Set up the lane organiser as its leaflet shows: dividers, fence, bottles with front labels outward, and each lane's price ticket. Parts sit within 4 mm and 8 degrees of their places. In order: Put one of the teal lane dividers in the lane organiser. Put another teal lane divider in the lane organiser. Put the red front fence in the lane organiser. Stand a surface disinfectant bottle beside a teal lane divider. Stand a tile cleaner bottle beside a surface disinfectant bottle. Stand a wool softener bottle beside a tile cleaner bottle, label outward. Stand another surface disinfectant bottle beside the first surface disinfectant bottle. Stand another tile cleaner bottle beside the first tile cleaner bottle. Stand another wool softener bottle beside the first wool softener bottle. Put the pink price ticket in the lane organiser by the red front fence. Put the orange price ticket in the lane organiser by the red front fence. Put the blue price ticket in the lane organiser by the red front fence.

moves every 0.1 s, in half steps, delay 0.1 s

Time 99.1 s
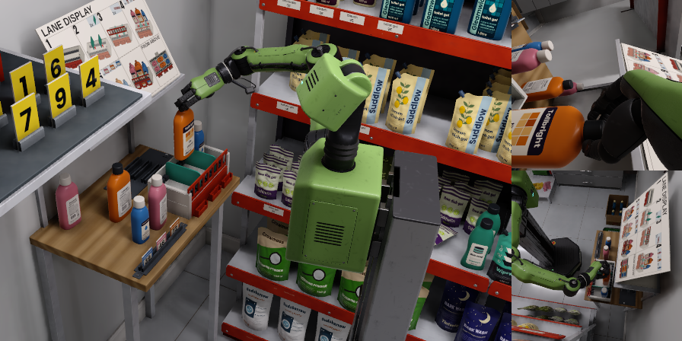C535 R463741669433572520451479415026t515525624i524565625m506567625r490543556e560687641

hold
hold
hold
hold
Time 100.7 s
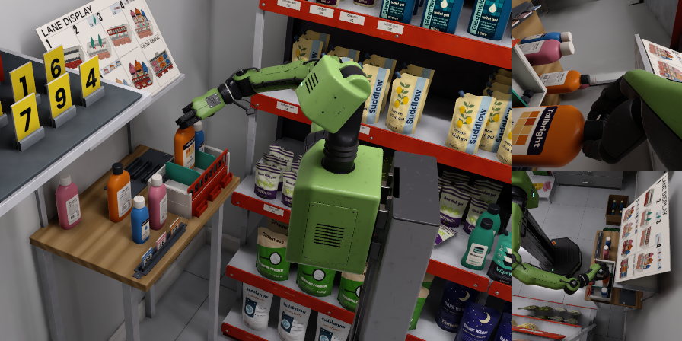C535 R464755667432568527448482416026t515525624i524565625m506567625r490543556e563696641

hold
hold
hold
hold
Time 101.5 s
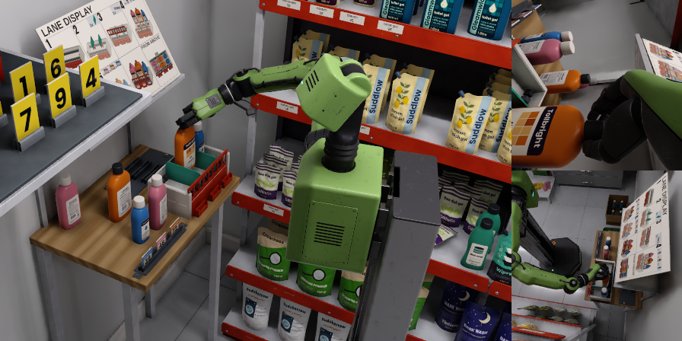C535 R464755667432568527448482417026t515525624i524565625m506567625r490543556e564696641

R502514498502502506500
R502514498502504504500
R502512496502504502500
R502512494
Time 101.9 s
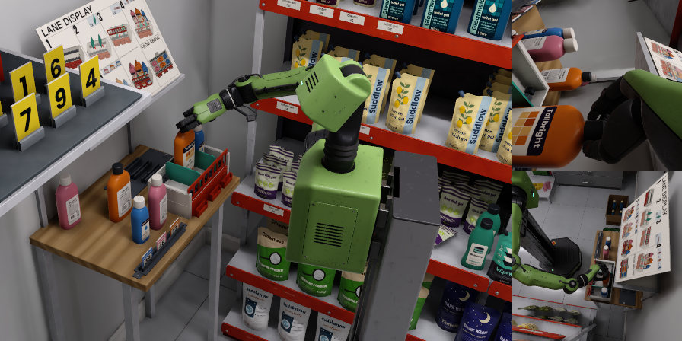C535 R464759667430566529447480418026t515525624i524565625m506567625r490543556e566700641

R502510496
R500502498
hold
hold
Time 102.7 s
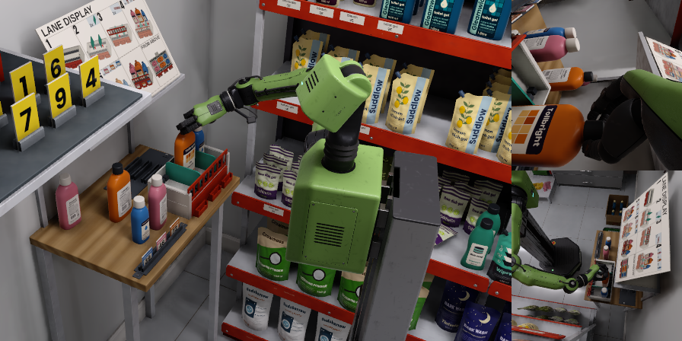C535 R464759667430565530446480418026t516525624i524565625m506567625r490543556e566701641

R500492500
R500496500500500502500
hold
hold
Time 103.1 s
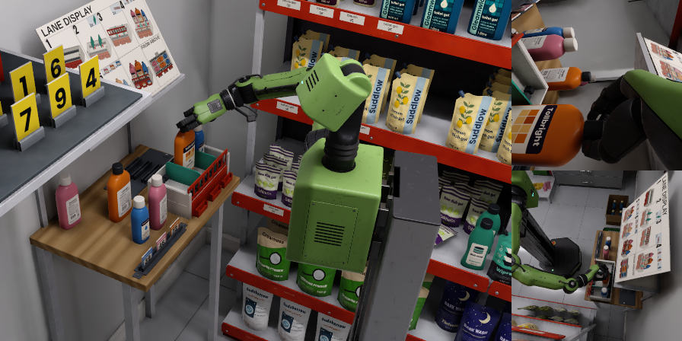C535 R464758667430564530447480418026t516525624i524565625m506567625r490543556e566701641

hold
hold
R500500498504498502500
R500504496506498502500
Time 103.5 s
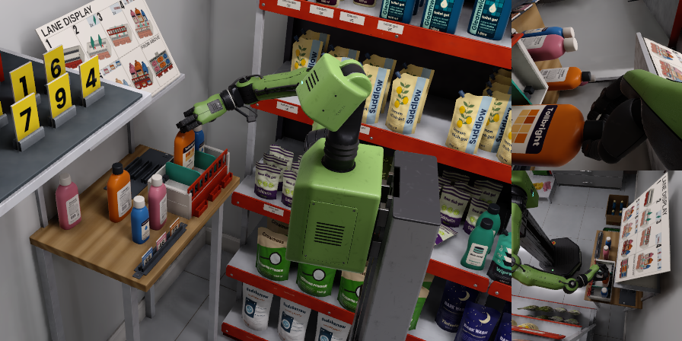C535 R464758667429564530447480417026t516525624i524565625m506567625r490543556e566701641

R500508496t499517496i498491497m500494498
R500510496502502500500
hold
R500500498
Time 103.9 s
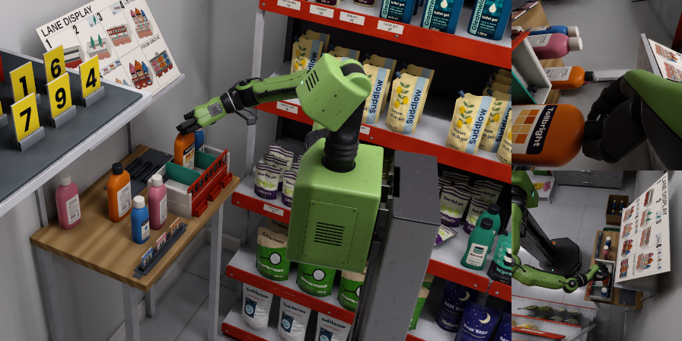C535 R464760667429563532447482417026t514525624i524564625m506567625r490543556e567702641

hold
hold
R500502500t500508498i499496499m500497499
Rt501500500i500499500m500499500
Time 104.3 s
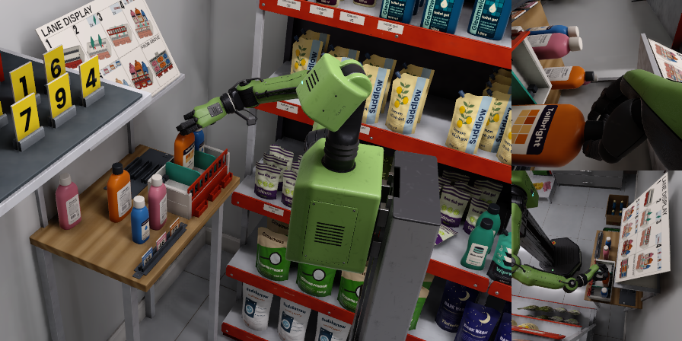C535 R464760667429563532447482417026t514525624i524565625m506567625r490543556e567702641

R500500500t500498500i500501500m500501500
Rt500498500i500503500m500503500
Rt500497500i500504500m500504500
Rt500495500i500507500m500506500r500499502
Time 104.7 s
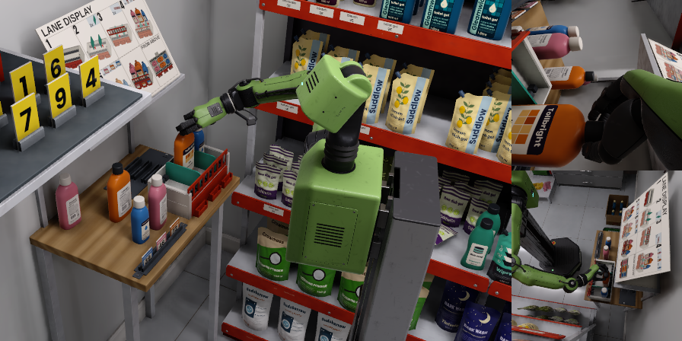C535 R464760667429563532447482417030t514523624i524567625m506569625r490543556e567703641

Rt501496500i500506500m500504500r500499505
Rt501498500i500504500r500499505
Ri500502500r500499506
Rr500499505
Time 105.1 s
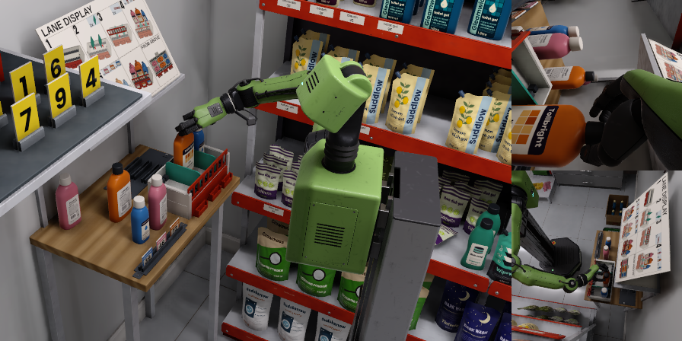C535 R464760667429563532447482417041t515518624i524574625m506575625r490541561e567703641

R500492500498498500500r500499504
R502478500496494500500
R502466502496490500500
R502460504496490500500
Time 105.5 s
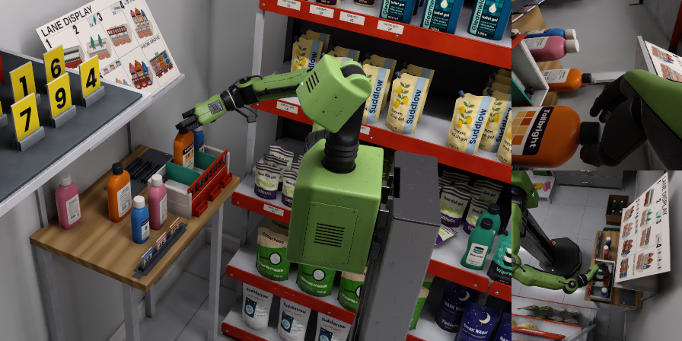C535 R465758667428563528450480416041t515518624i524574625m506575625r490540565e566702641

R502462502494490500500
R502466502494492500500
R502474500
hold
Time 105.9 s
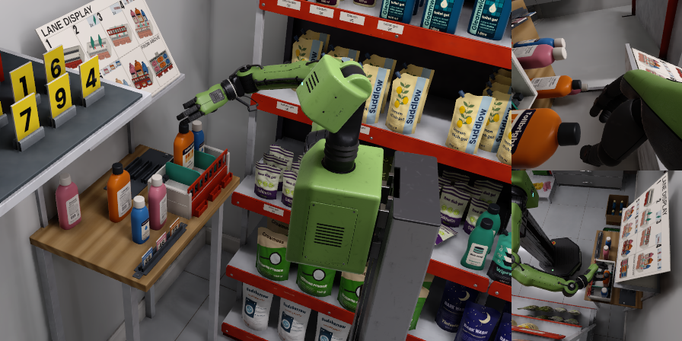C535 R465750667427564522455478414041t515518624i524574625m506575625r490540566e564698641

hold
R500502500
hold
hold
R489498480500496508500t500496500i500505500m500505500
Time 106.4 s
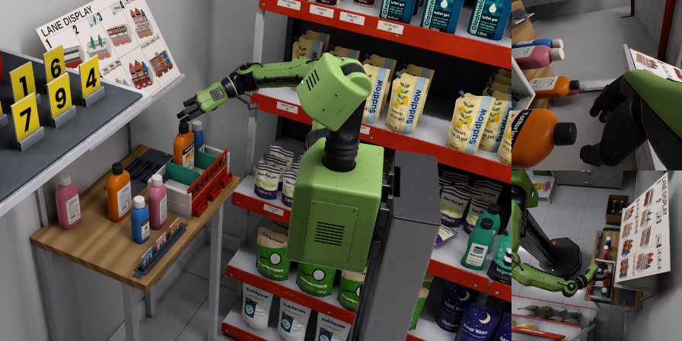C535 R465749667427564521455477414041t515518624i524574625m506575625r490540566e564697641

R478498457501492518500t500491500i500510500m500510500
R468500439501492526500
R463500427499494532500
R459502414495498536500
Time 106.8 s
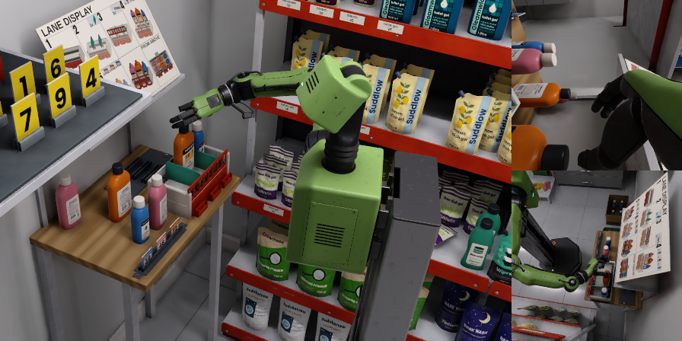C535 R461749660419556519461473412057t515511624i524583625m506583625r490540566e567703641

R459506408491504536500
R459510406487508534500
R462512404483510531500
R462516404479514527500
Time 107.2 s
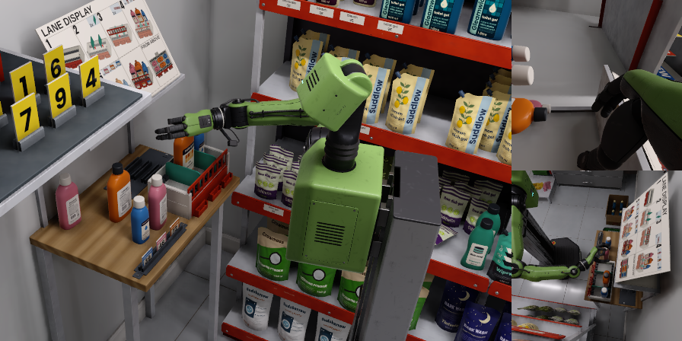C535 R451749639407533518468457416060t515510624i524584625m506584625r490540566e570722637

R464514403475518523500
R466514403469520519500
R470510403465522515500
R475508411466522509500
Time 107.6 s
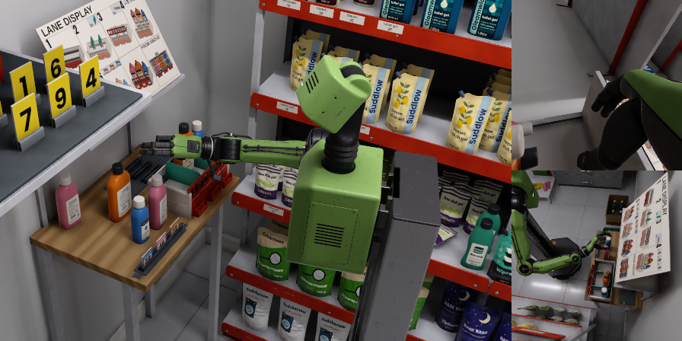C535 R443752619406523526466436431060t515510624i524584625m506584625r490540566e569750625

R479508423468520505500
R486506441474514501500
R492506458480510499500
R497502478488506500500
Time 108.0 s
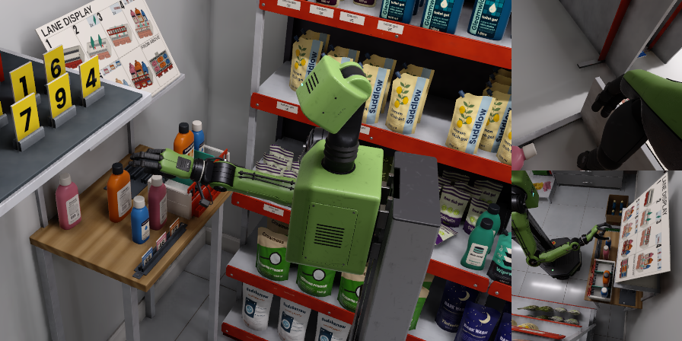C535 R439754604409526533460423451060t515510624i524584625m506584625r490540566e565770604

hold
hold
hold
R500496500e502494500
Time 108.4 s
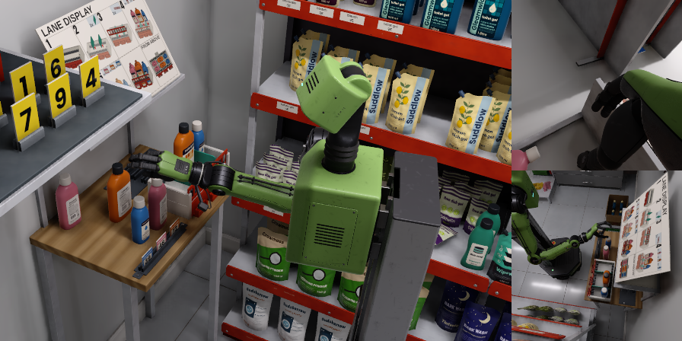C535 R439754603410528534459421454060t515510624i524584625m506584625r490540566e564773599

R500484500e500480498
R500466500e500464500
R500452500e500454504
R502446500e500452506
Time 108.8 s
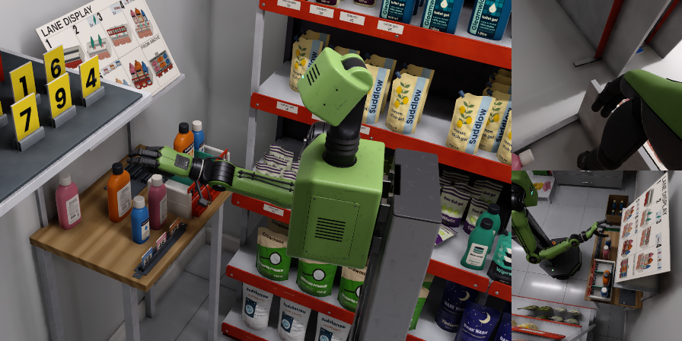C535 R439749603410528534459421454060t515510624i524584625m506584625r490540566e564770599

R502446500e500452506
R500452500500500500500e500454502
R500464500e500460494
R500482498e502474492
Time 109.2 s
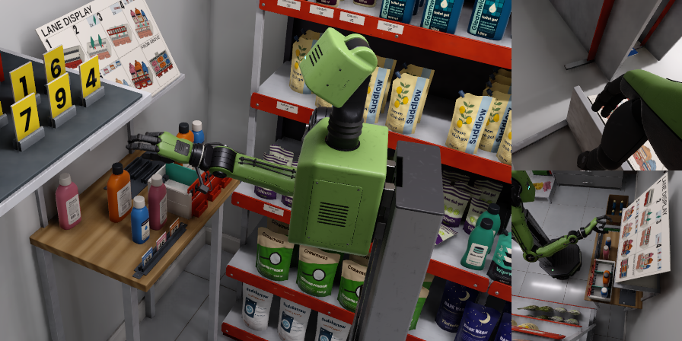C535 R439738603410528534459421454060t515510624i524584625m506584625r490540566e563759600

hold
hold
hold
hold
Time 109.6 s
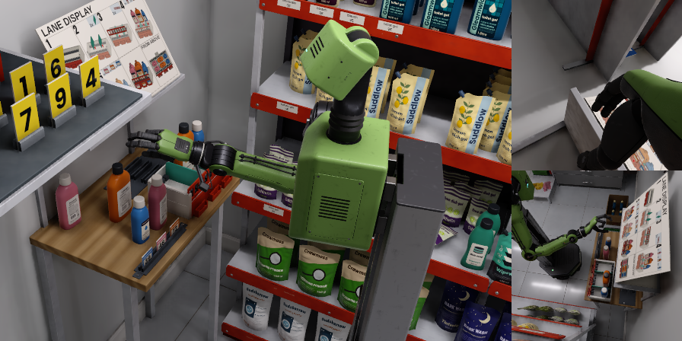C535 R439737603410528534459421454060t515510624i524584625m506584625r490540566e564756599

hold
B500500493
B500500478
R500500502 B500500459
B500500445
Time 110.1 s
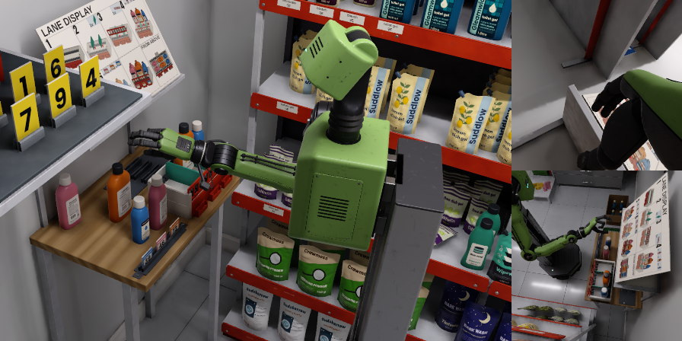C535 R441737606411528536458421455060t515510624i524584625m506584625r490540566e566756599

B500500436
B500500434
B500500438
B501500449
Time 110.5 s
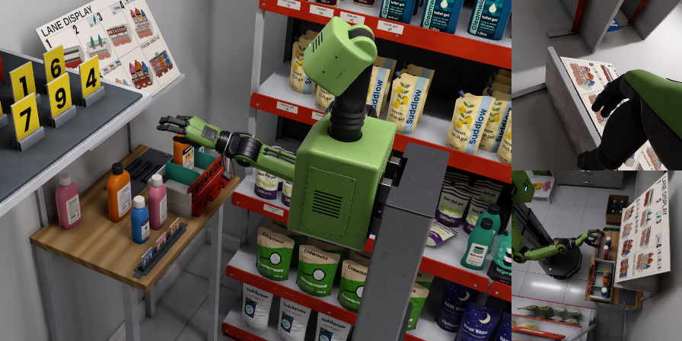C535 R460737626418528551451421463060t515510624i524584625m506584625r490540566e581756598

B501500464
B501500482
hold
R498500498
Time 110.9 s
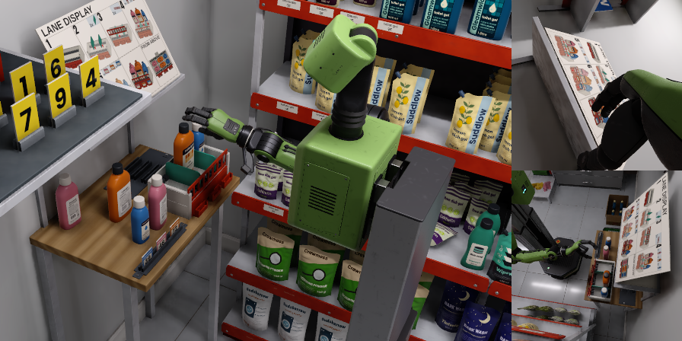C535 R473737637424528559447421469060t515510624i524584625m506584625r490540566e591756596

hold
hold
hold
R488508498486510495500
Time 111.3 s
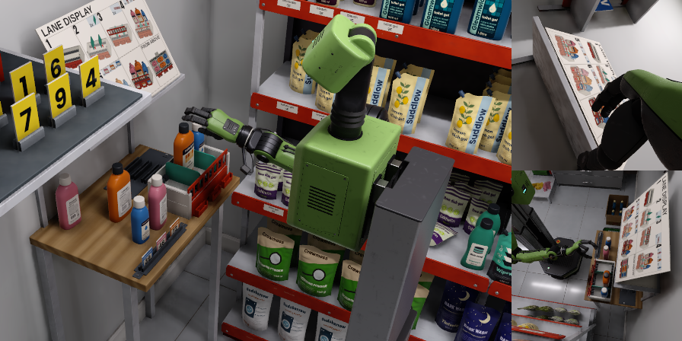C535 R473737637425528560447421469060t515510624i524584625m506584625r490540566e591756596

R472518495472518491500
R458524492463524485500
R452528490457524478500
R450530488455522474500
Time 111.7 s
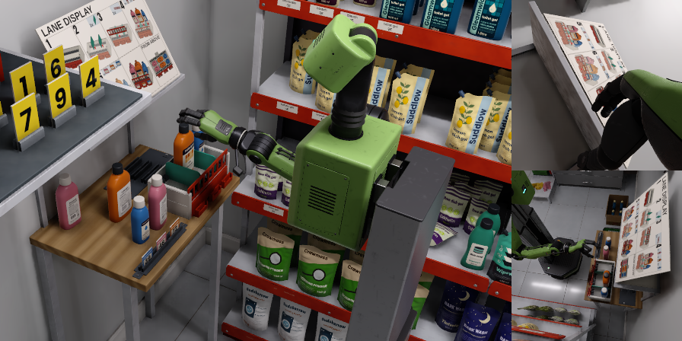C535 R468741637433542562440421489060t515509624i524584625m506584625r490540566e581761589

R452530488455518470500
R454530486457512464500
R457530482459508460500
R459530480462504459500
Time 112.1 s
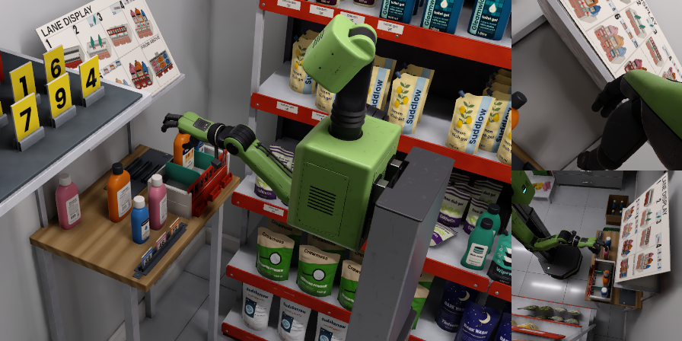C535 R459748634453572551425437521060t515509624i524584625m506584625r490540566e559764581

R463528481464502457500
R467524481466498455500
R469522479468496453500
R471520477468494453500
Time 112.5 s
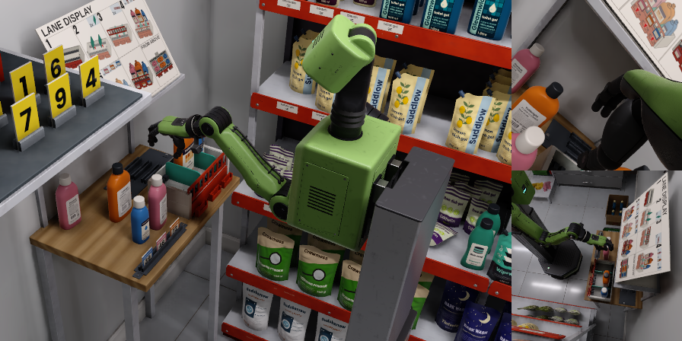C535 R452755629481594529411471535060t515509624i524584625m506584625r490540566e538757582

R475518475470494453500
R477514473472490453500
R477514473474488455500
R481518477479488463500
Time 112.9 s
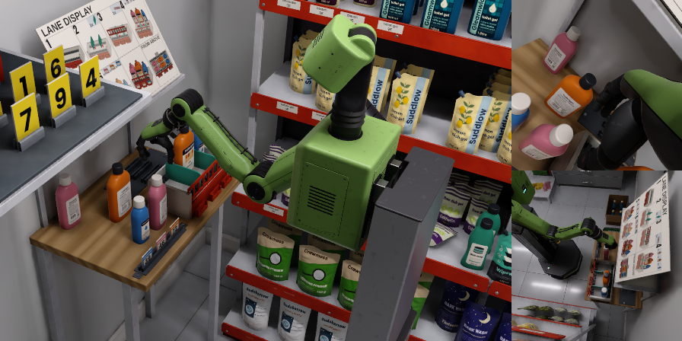C535 R448759624513599508406510532060t515509624i524584625m506584625r490540566e520745585

R485522483485490473500
R492516490493494486500
hold
R500500498500500500500
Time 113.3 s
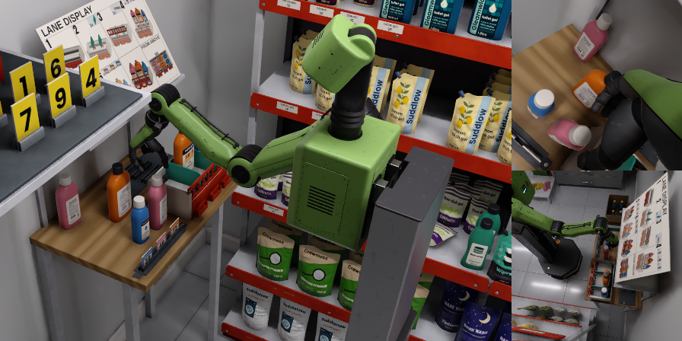C535 R445763620533594498408533523060t515509624i524584625m506584625r490540566e511736587

hold
hold
hold
hold
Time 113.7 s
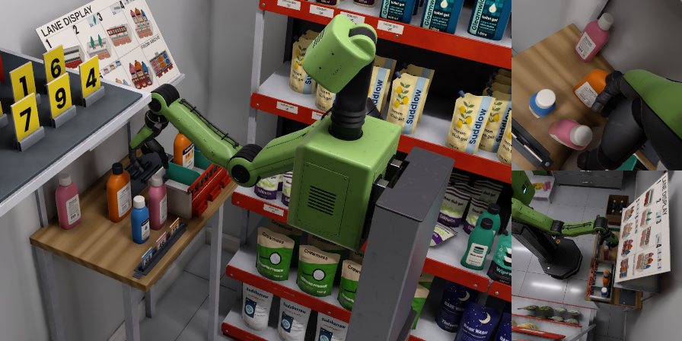C535 R445763619534594498409533523060t515509624i524584625m506584625r490540566e511736587

R502500500
hold
hold
hold
R502516502500502500500t500506500i500495500m500495500
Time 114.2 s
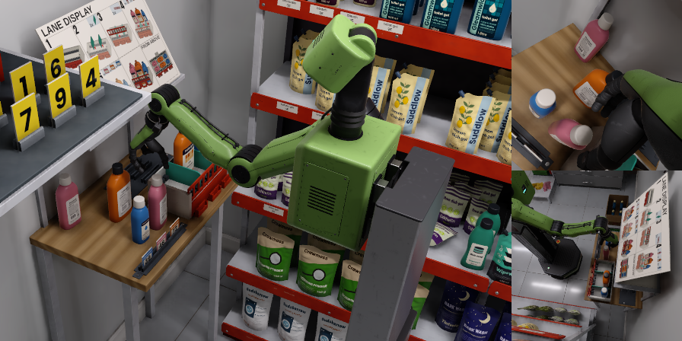C535 R445763619534594498409533523060t515509624i524584625m506584625r490540566e512736587

R504530504500504500500
R506536502t500505500i500495500m500495500
R504536500500504500500i500499500m500499500
R504536500498504498500t500508499i500496500m500497499r500500499
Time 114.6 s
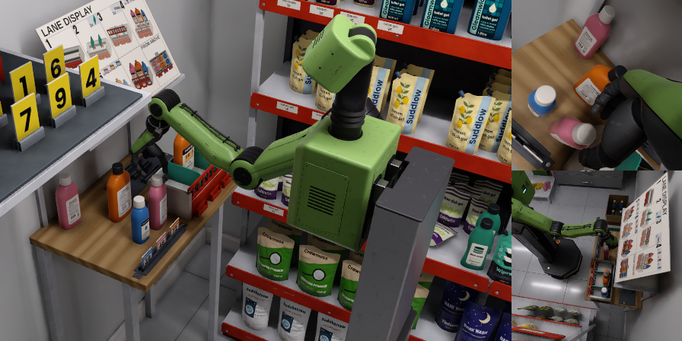C535 R446768620534594497409533524050t515515624i524579625m506580625r490540566e513738587

R504532500t500502500i500498500m500499500r500500501
R502520500500502500500t500508499i500495500m500495500r500500499
R502508500t500497500i500501500m500500501r500500501
Ri500501500
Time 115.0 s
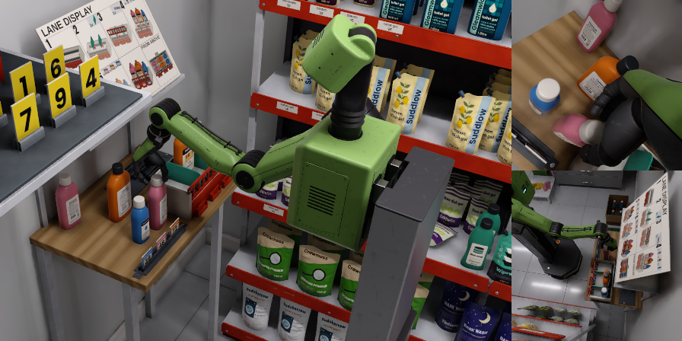C535 R447774620534594496410534526042t515520624i524576625m506577625r490540566e515740586

hold
Rt500503500i500496500m500495500
Ri500495500
Rt500505500i500495500m500494499
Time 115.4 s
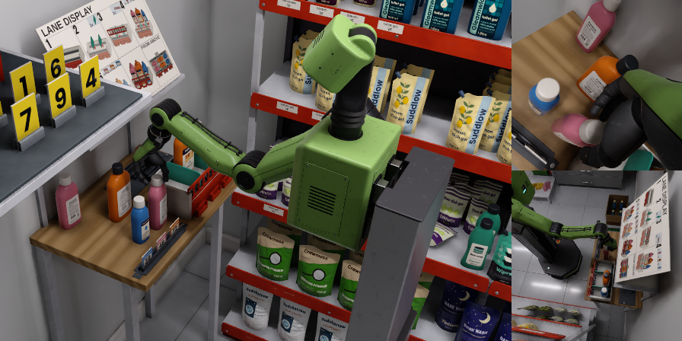C535 R447774620534594496410534526043t515518624i524576625m506576626r490540566e515740586

Rt500504500i500495500m500495500
Ri500495500m500495500
Rt500503500i500495500m500495500
Rt500499500i499500500m500495500
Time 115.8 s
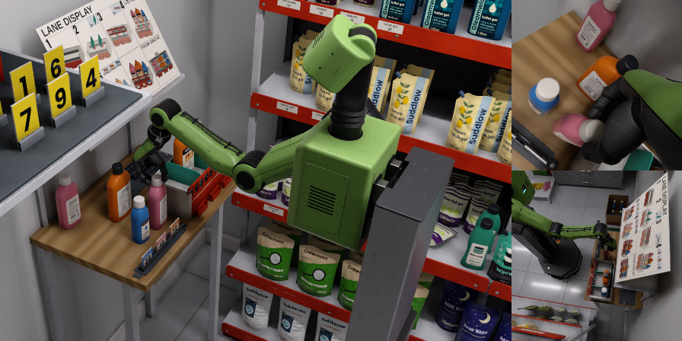C535 R447774620534594496410534526031t515523624i524569625m506569625r490540566e515740586

Rt499500500i500499500m500499500
Rt500507499i500497499m500498499r500500499
Rt501514498i500494499m500496498r500500497
Rt501511498
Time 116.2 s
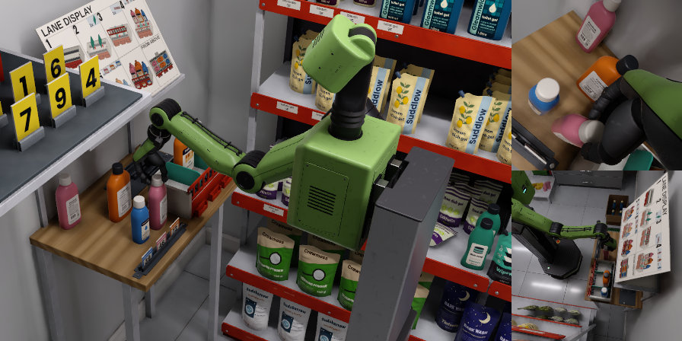C535 R447774620534594496410534526030t515523624i524568625m506567626r490540566e515740586

Rt501511498i499494499m500495498r500500497
Rr500500497
Rt501513497i499492498m500493498r500500497
Rr500500497
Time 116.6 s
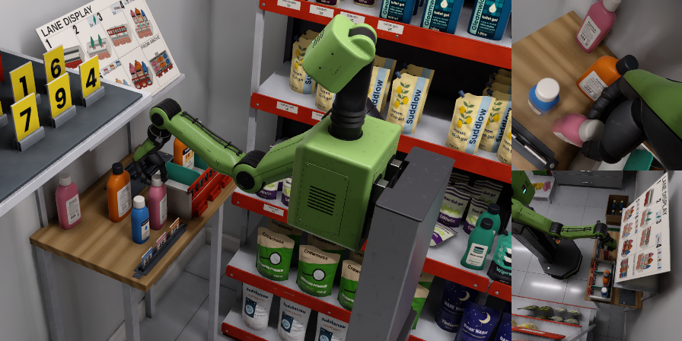C535 R447774620534594496410534526028t515524624i524567626m506566625r490540562e515740586

R500496500i499492498r500501497
R502476500500504500500t501514497r500501497
R504452502498510502500
R508442506496522504500t502516496i498491498m499492497r500501498
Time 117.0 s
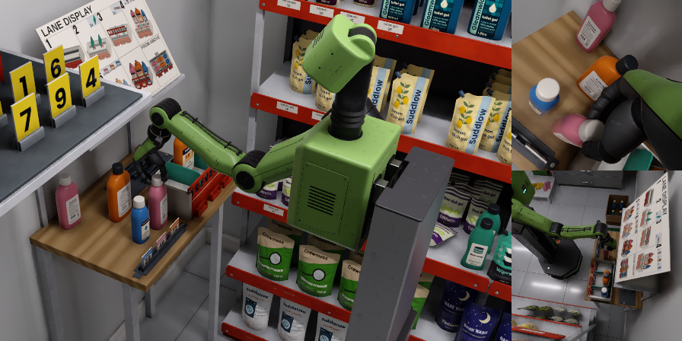C535 R447773620534594495410534527027t515525624i524567625m506566626r490541558e515740586

R512446508494532504500t502517495i498490497m499491496
R514456509494538504500r500501499
R514462509492538504500r500501499
R514468507492538504500
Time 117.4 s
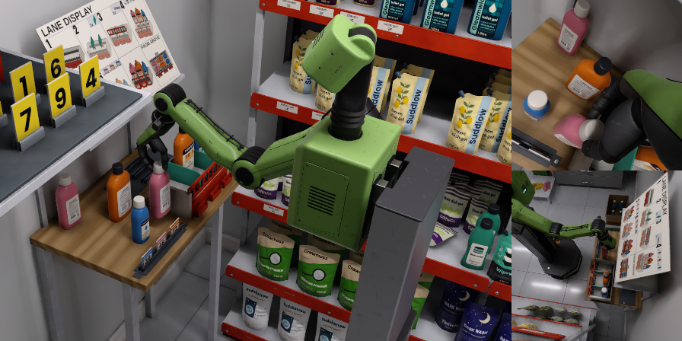C535 R449762621529594485416533544026t516525624i523567625m506566625r490542556e514738589

R512468506494538506500
R512468508494538506500
R510468510494538506500
R505466514494538508500
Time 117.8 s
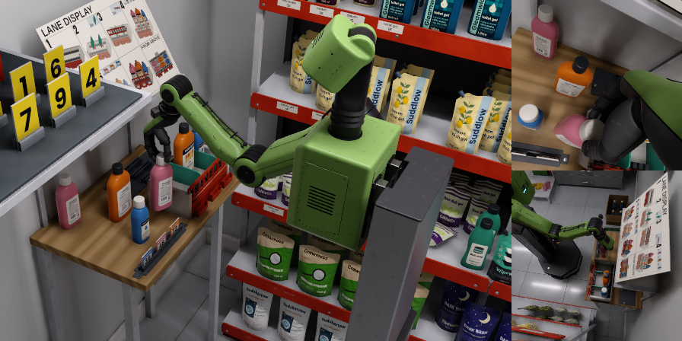C535 R451756622520594473431533564026t516525624i523567625m506566625r490543555e516738591

R505466516494538508500
R505466522496538508500
R505468530496538508500
R505474538496538506500
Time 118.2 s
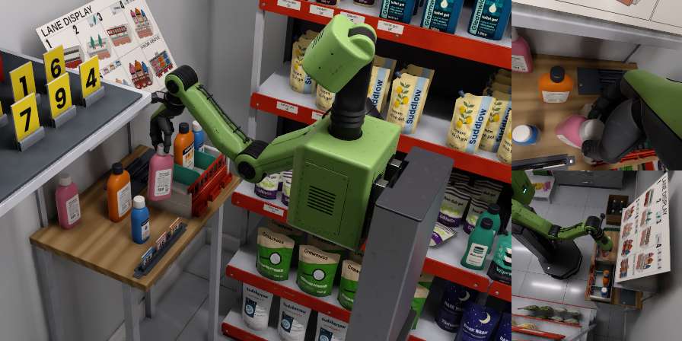C535 R452749625506594466449532580026t516525624i523567625m506565625r490543555e516736594

R506480544496540504500t500516496m500492498
R508488548494540500500
R510490550494538500500
R510494548494538498500
